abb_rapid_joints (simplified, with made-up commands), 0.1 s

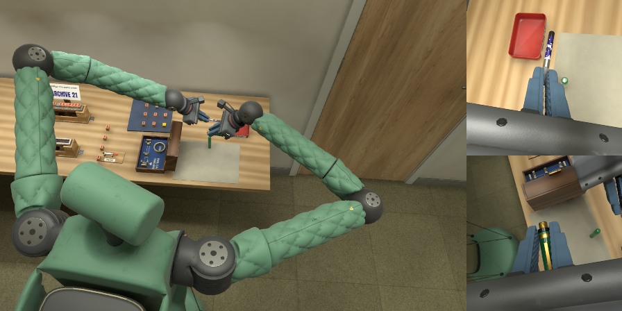R joints 80 60 -76 123 -71 59 -32, 640 -129 303, 0 68 -73, 100 0 0, 15. L joints 112 25 -129 107 -94 17 -5, 785 -76 191, 28 -59 -76, -95 -8 -29, 5. Torso joints 704. Camera -223 -296 1482, 55 4 -84, 17 -98 6
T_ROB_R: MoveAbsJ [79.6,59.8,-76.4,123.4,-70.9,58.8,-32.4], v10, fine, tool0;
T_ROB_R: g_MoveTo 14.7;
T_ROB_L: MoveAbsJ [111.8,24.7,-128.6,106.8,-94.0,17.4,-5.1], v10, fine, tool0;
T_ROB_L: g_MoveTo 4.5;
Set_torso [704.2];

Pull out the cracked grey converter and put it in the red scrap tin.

T_ROB_R: MoveAbsJ [79.6,59.8,-76.4,123.4,-71.0,58.7,-32.4], v10, fine, tool0;
T_ROB_R: g_MoveTo 0.0;
T_ROB_L: MoveAbsJ [105.5,21.0,-123.5,97.4,-79.4,23.5,-16.2], v400, fine, tool0;
T_ROB_L: g_MoveTo 0.0;
